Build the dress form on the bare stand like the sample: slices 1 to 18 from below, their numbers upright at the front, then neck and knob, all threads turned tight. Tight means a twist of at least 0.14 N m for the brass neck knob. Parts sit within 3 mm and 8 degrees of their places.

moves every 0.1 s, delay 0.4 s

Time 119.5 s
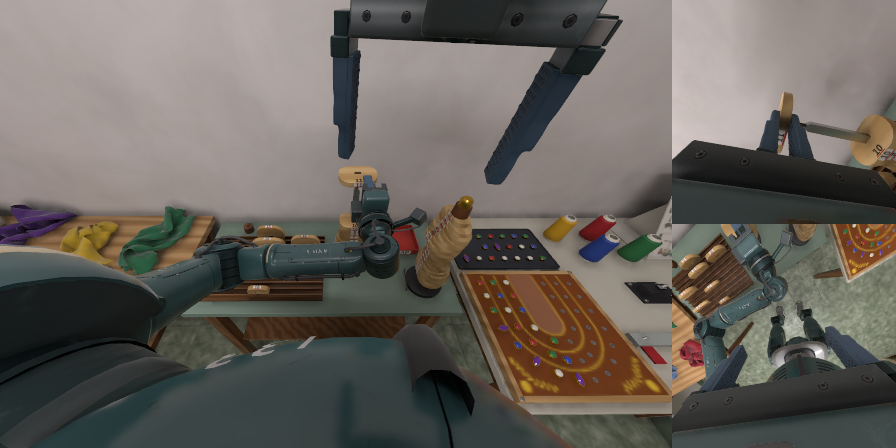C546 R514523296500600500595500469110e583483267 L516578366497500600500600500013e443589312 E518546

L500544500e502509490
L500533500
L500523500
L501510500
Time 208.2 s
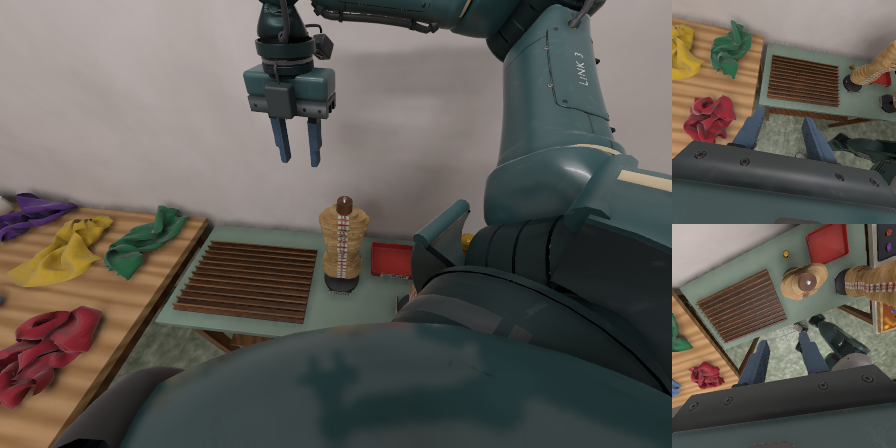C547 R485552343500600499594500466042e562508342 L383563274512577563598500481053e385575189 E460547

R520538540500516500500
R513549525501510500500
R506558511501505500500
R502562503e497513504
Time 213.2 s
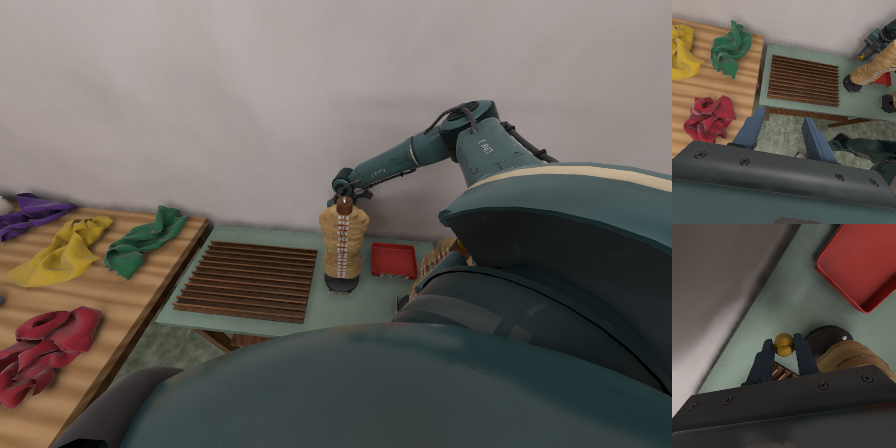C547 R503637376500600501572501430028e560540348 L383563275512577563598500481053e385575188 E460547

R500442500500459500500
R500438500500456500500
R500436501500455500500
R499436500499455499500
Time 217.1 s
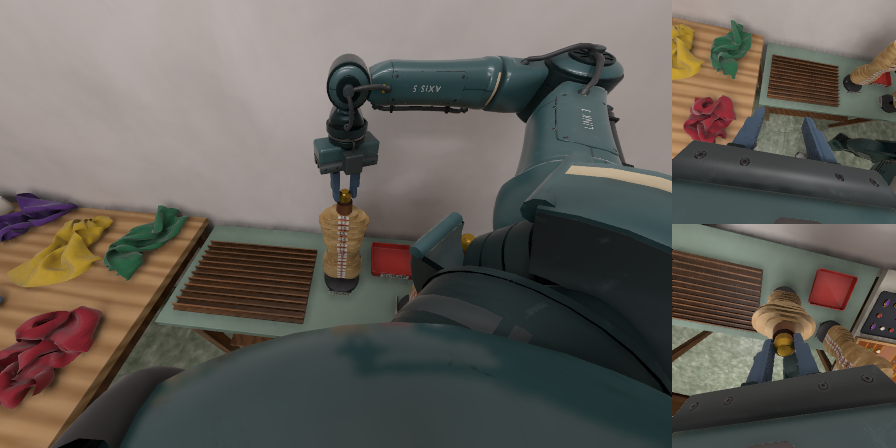C547 R502578347500600500600500510028e577523340 L383563275512577563598500481053e385575189 E460547

R499500500500558500500
R499500500500558500500e500496499
R499500500500558499500
R499500500500558499500
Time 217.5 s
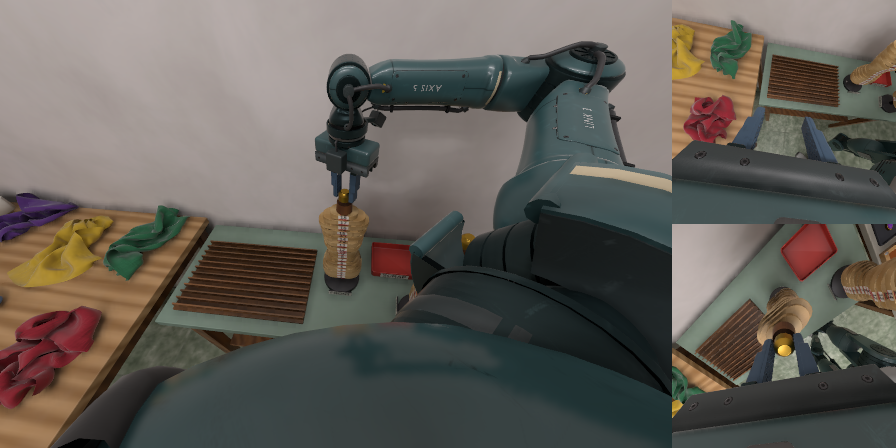C547 R502578347500600500571500429028e577523340 L383563275512577563598500481053e385575189 E460547

R499500500500558500500
R499500500501558500500e501497499
R499500500501558500500
R499500500500558500500
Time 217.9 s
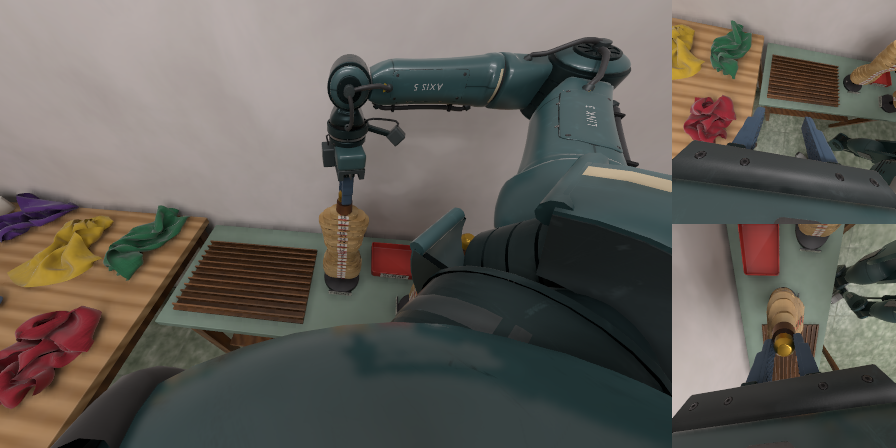C547 R503578347500600500502500400028e577522340 L383563275512577563598500481053e385575189 E460547

R499500500500558499500
R499500500500558499500e498495500
R499500500500558500500
R499500500501558499500
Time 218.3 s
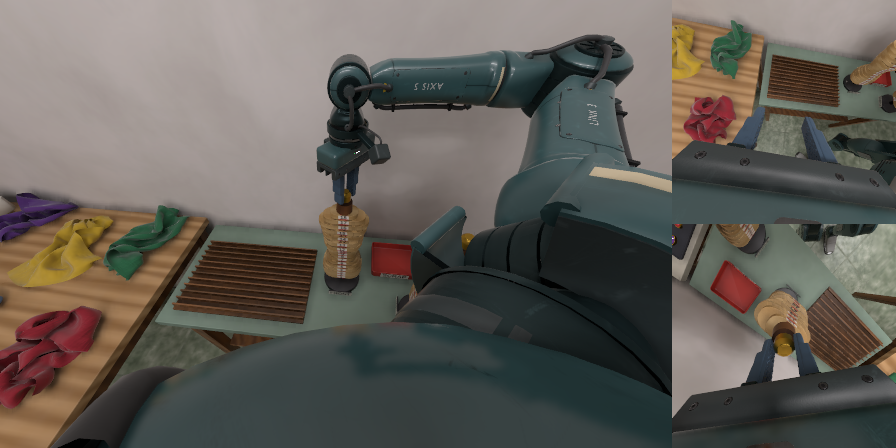C547 R502578347500600500424500435028e578522339 L383563275512577563598500481053e385575189 E460547

R499500500500558499500
R499500500500558500500e499498500
R499500501500559500500
R499500500500554499500
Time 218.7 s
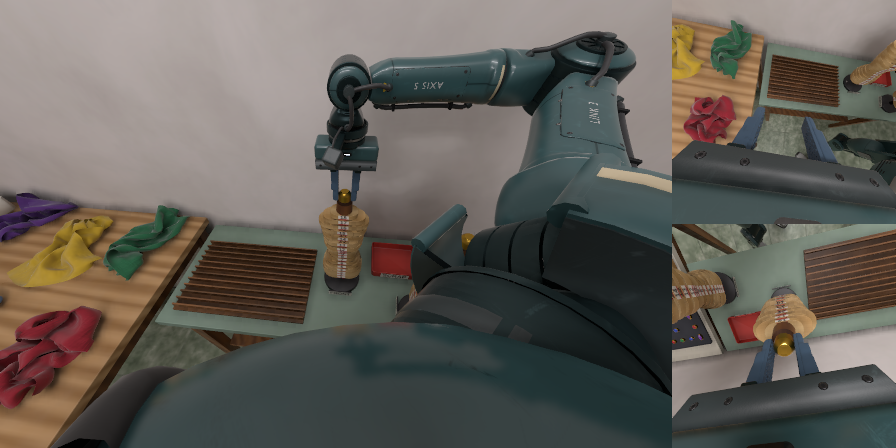C547 R502578347500600500404500528028e577521339 L383563275512577563598500481053e385575189 E460547

R499500500500533500500
R499500500500512500500
hold
hold
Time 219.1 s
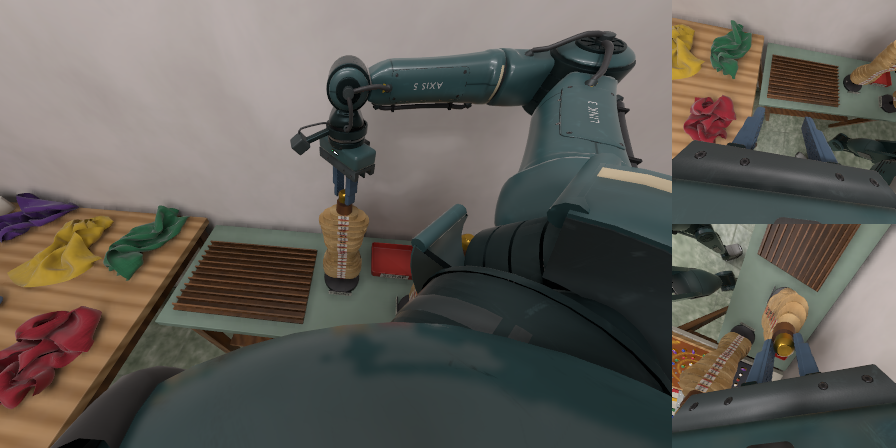C547 R502578347500600500460500591028e577521339 L382563275512577563598500481053e385575189 E460547

R500500500500475500510e501498499
R500501500499450501508
R500501500499442500500
R501500500500442500500e501500500
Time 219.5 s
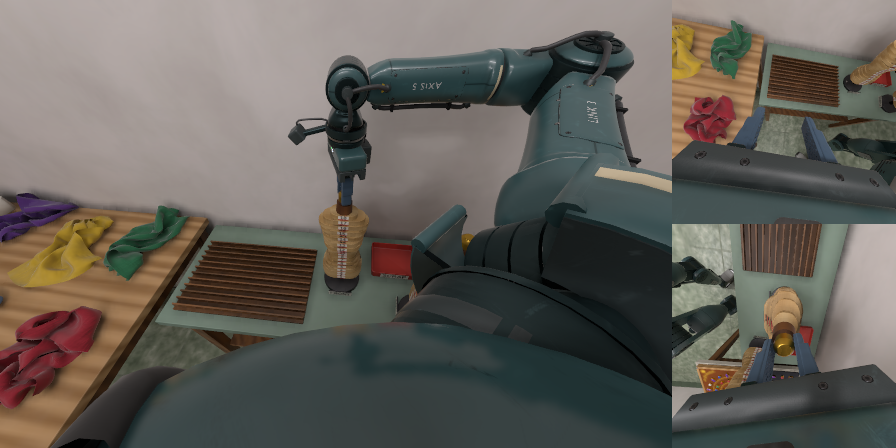C547 R502578347500600500479500598028e577521339 L383563274512577563598500481053e385575188 E460547

R500500500500441501500
R500500500500442501500
R500500501500442500500
R501500500500442500500e500500500
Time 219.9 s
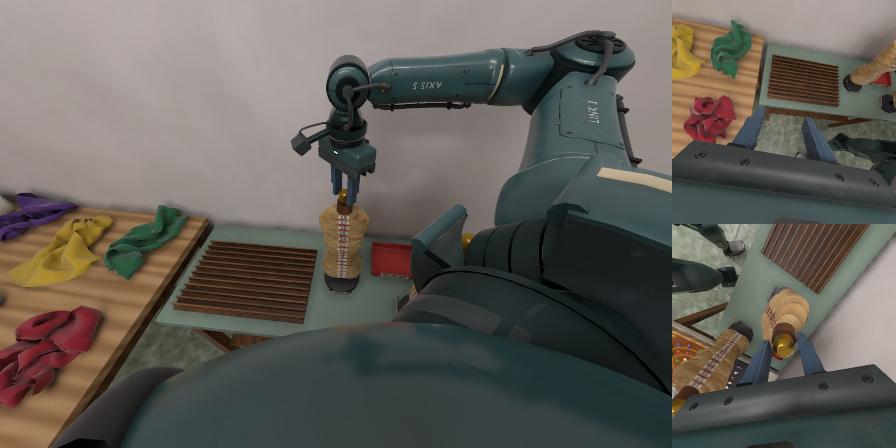C547 R502578347500600500421501561036e577521339 L383562274512577563598500481053e385575189 E460547

R500500500500441501500
R500500500500442501500
R500500500500442500500
R500500500500442500500e499499500
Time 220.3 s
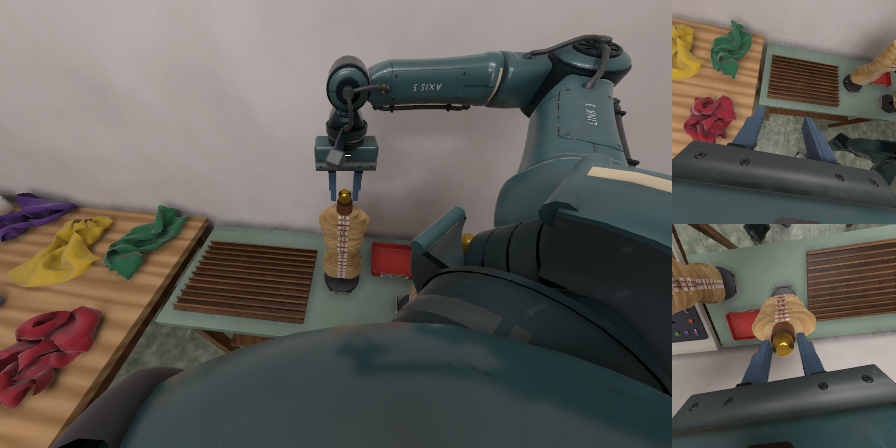C547 R502578347500600500403500477036e577522339 L383563274512577563598500481053e385575188 E460547

R500500500500442500500
R500500500500441501500
R500500500499441500500
R500500500500442500500e500498500
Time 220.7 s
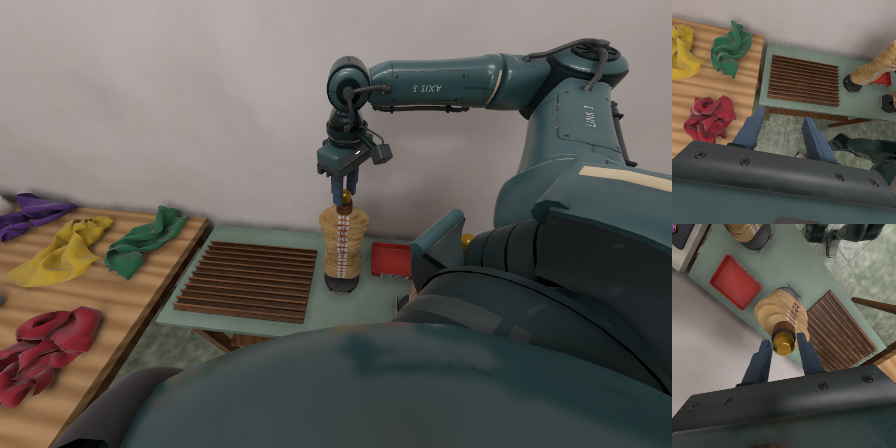C547 R502579347500600500446500416036e577523340 L383563274512577563598500481053e385575188 E460547

R500500500500442501500
R500500500500442501500
R500500500500442500500
R500500500500442500500
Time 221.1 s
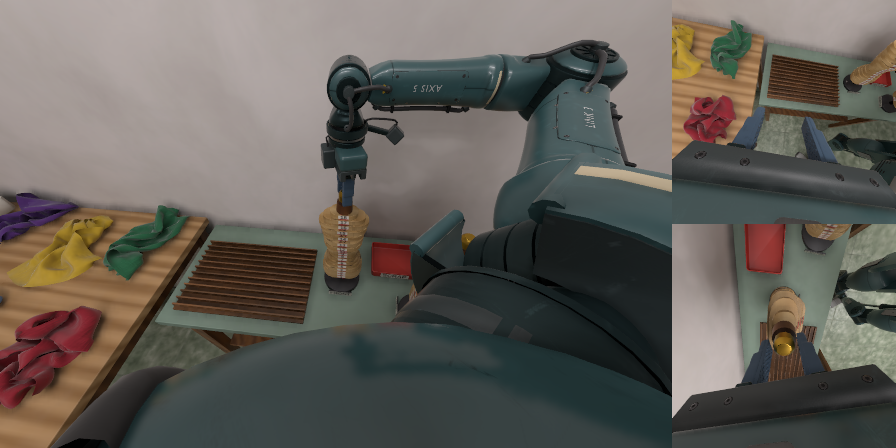C547 R502578347500600500542500409036e577523340 L383562274512577563598500481053e385575189 E460547

R500500500500441500500e499499500
R500500500500441500500
R500500500500442500500
R500500500500442500500
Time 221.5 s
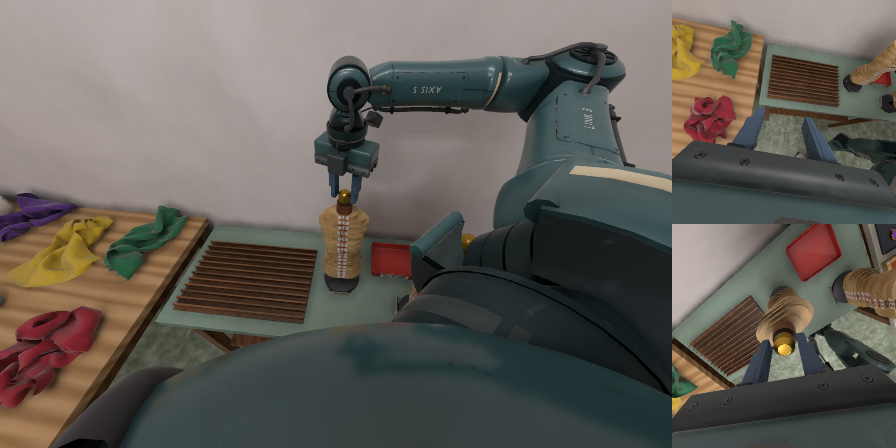C547 R502578347500600500593500464036e577524340 L383563274512577563598500481053e385575188 E460547

R500500500500442500500e500499500
R500500500499445500500
R500500500500466500500
R500500500500489500500
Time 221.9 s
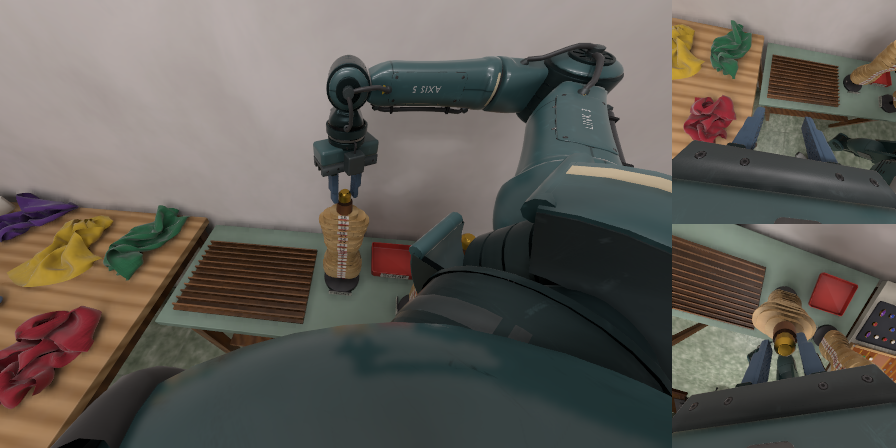C547 R502578347500600500587500550036e577524340 L383563275512577563598500481053e385575189 E460547

R500500500
R500500500500500500500
hold
R500500500500504500486
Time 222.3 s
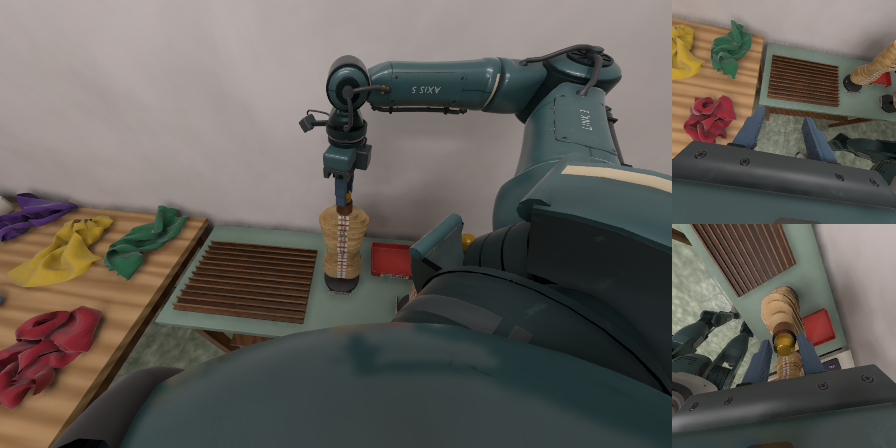C547 R502578347500600500531500595036e577525340 L383563275512577563598500481053e385575189 E460547

R500500500500525500500
R500500500500547500500e501497499
R500500500500557500500
R500500500500558499500
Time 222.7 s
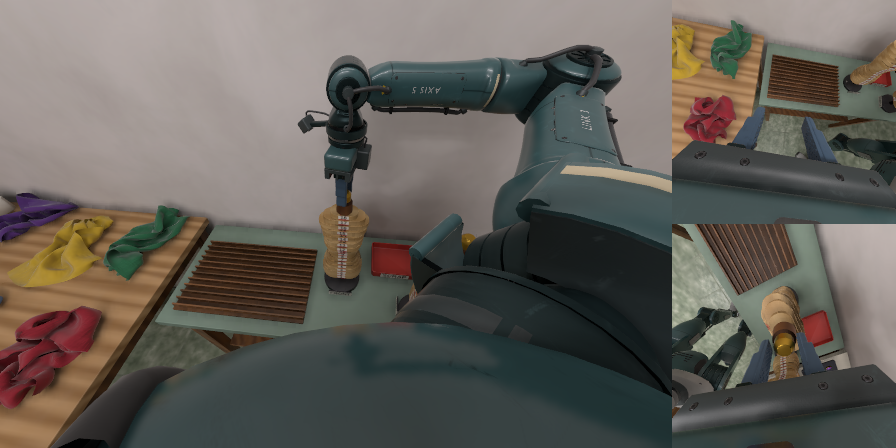C547 R502578347500600500530500595036e577525340 L383563274512577563598500481053e385575189 E460547

R500500500500559499494
R500500499500558500500e501498499
R500500499501558500500
R499500499500558499500
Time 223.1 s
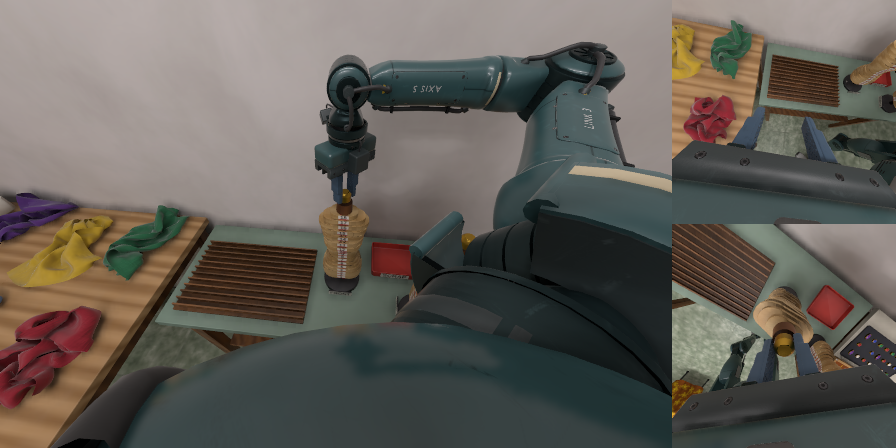C547 R502578347500600500590500544027e577524340 L383563274512577563598500481053e385575189 E460547

R499500499500558500500
R499500499500558500500e499498500
R499500499500558500500
R499500500500558500500
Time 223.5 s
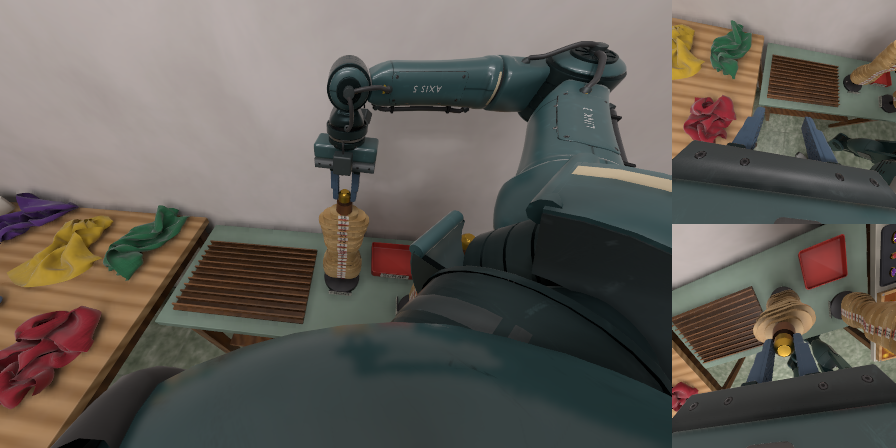C547 R502578347500600500591500459027e577524340 L383562274512577563598500481053e385575189 E460547

R498500500500559500500e498497500
R498500500500559500500
R498500500500558500500
R498500500500559500500e498497500
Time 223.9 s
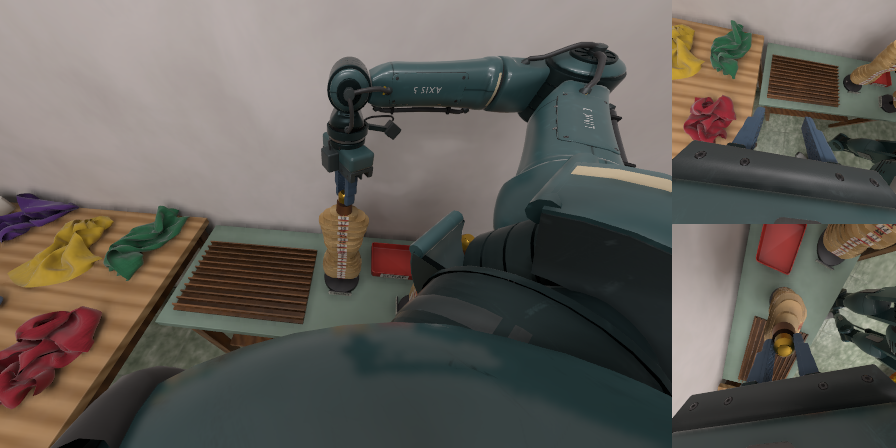C547 R502579347500600500526500404027e577524340 L382563274512577563598500481053e385575188 E460547

R498500500500558500500
R498500501500558500500
R499500501500558499500e499497500
R499500501501558499500
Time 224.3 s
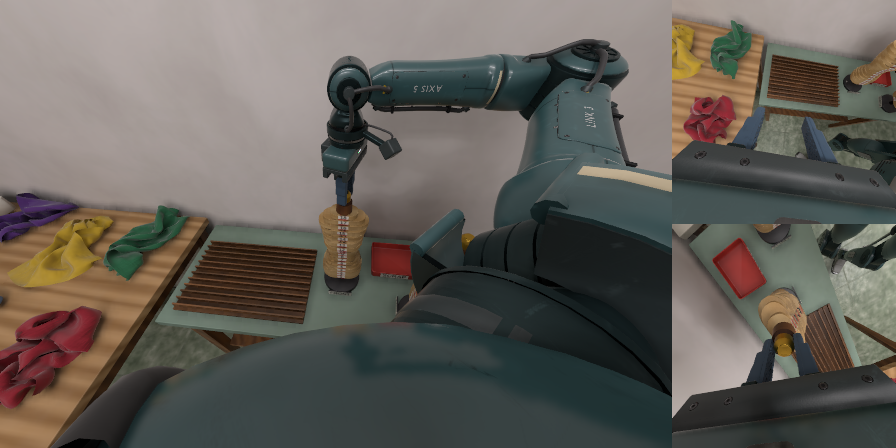C547 R502579347500600500441500419027e577522339 L383563275512577563598500481053e385575189 E460547

R499500501501558499500
R499500501500559499500
R499500501500559499500e499496500
R499500501501558499500
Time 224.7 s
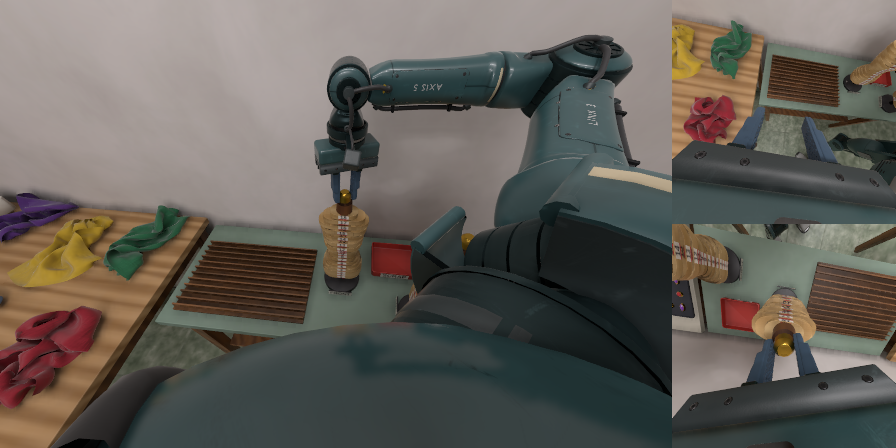C547 R502579347500600500400500494027e577522339 L383563275512577563598500481053e385575189 E460547

R500500501501558499500
R500500501500554500500e500496499
R500500500500534500500
R500500500500512500500
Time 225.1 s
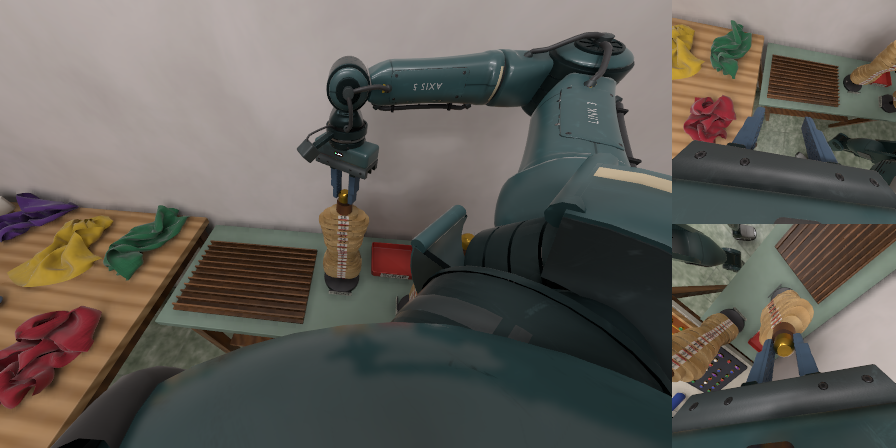C547 R502579347500600500425500566027e577521339 L383562275512577563598500481053e385575189 E460547

hold
hold
R500500500500476500510
R500500500500451500509
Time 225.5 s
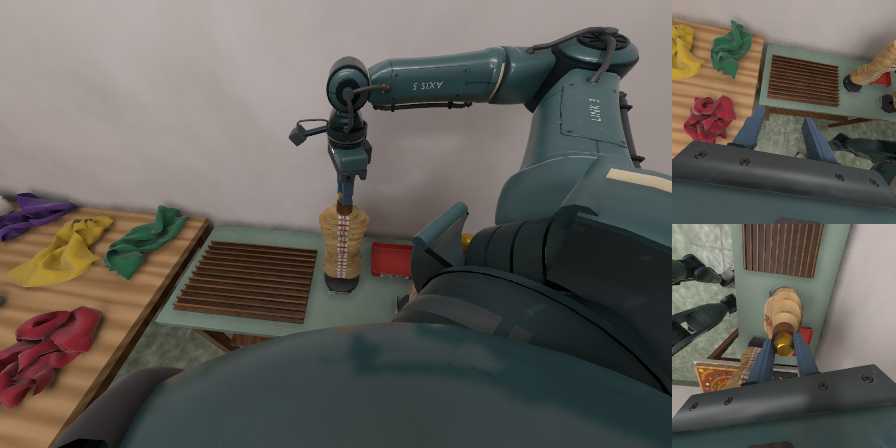C547 R502579347500600500478500598027e577520339 L383563274512577563598500481053e385575189 E460547

R500500500500442500500
R500500500500442501500
R500500500499442501500e500501500
R500500500500441500500
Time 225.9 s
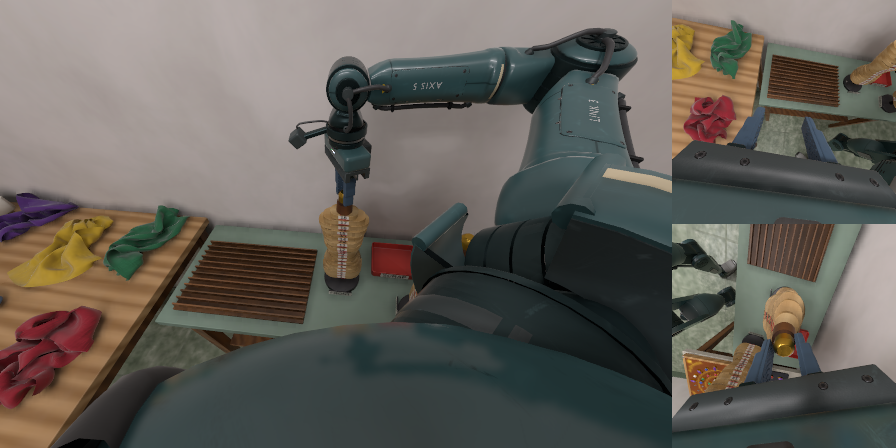C547 R502579347500600500445500583037e577521339 L383563274512577563598500481053e385575189 E460547

R500500500500442500500
R500500500500442500500e500500500
R500500500500442501500
R500500500500442501500
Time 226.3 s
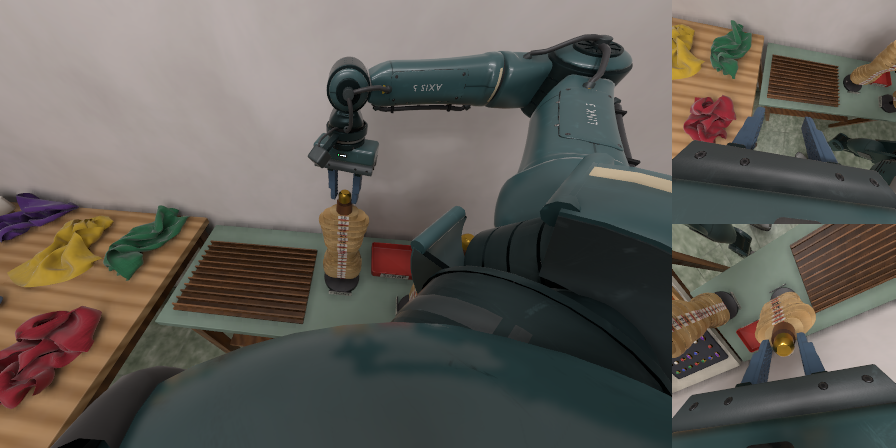C547 R502579347500600500401500510036e577522339 L383563274512577563598500481053e385575188 E460547

R500500500500442500500e501500500
R500500500500441500500
R500500500500441500500
R500501500499442500500
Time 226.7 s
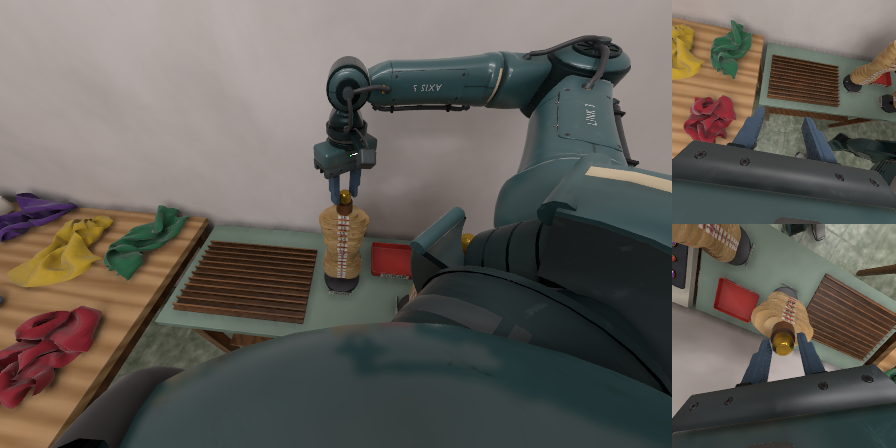C547 R502579347500600500429500430036e577523340 L383563275512577563598500481053e385575189 E460547

R500500500499442501500e499500500
R500500500500442501500
R500499500500441501500
R500500500500442500500
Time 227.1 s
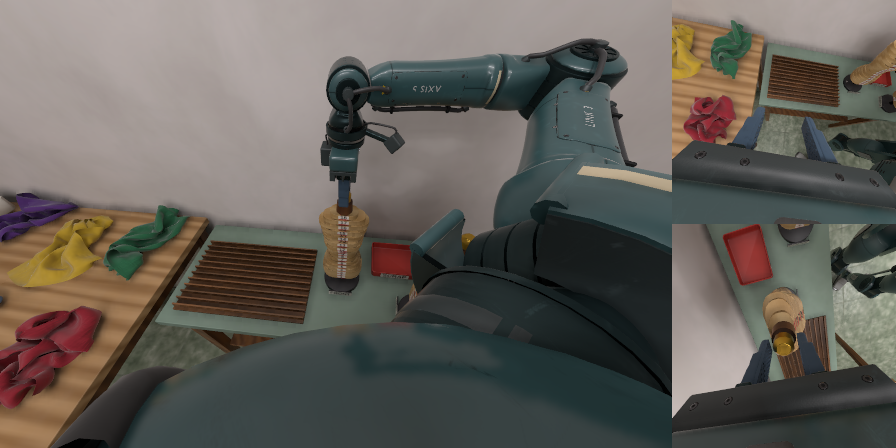C547 R502579347500600500499500400036e577523340 L383563275512577563598500481053e385575189 E460547

R500500501500442500500e500499500
R500500500500442500500
R500500500500442501500
R500500500500441500500e501500500
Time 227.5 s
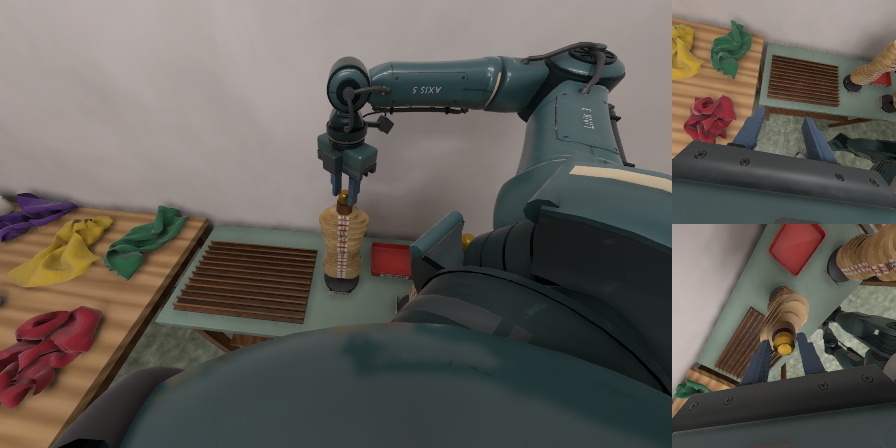C547 R502579347500600500583500445036e577524340 L383563275512577563598500481053e385575188 E460547

R500500500500441500500
R500500500500442500500
R500500500500442500500
R500500500500446500500e500499500
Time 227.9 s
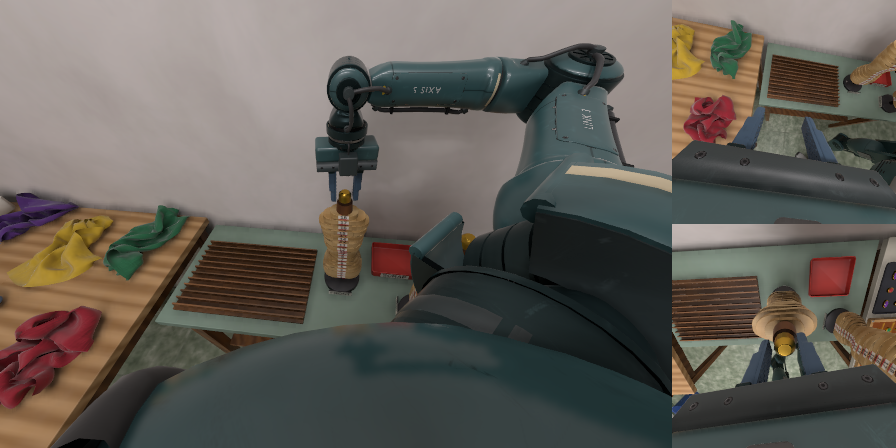C547 R502579347500600500595500530036e577524340 L383563274512577563598500481053e385575189 E460547

R500500500499466500500
hold
R500500500500499500500
hold
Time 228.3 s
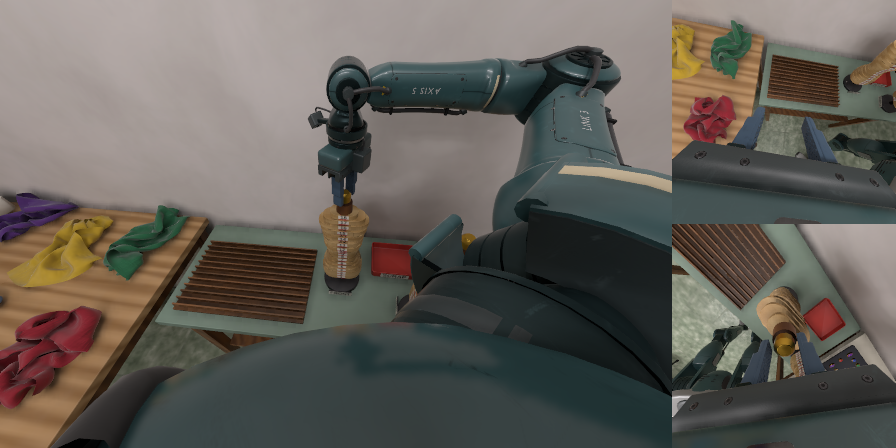C547 R502579347500600500540500592036e577524340 L383563274512577563598500481053e385575189 E460547

R500500500500504500485
R500500500500525500500
R500500500500547500500
R500500500500556500500e501497499
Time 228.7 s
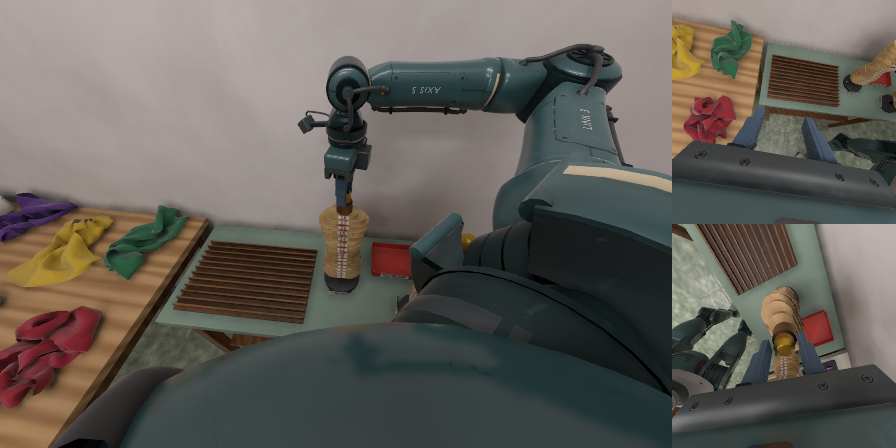C547 R502579347500600500530500595036e577524340 L383563274512577563598500481053e385575189 E460547

R500500499500557499500
R500500499500559499500
R500500499500559499500
R500500499500559500500e501498499
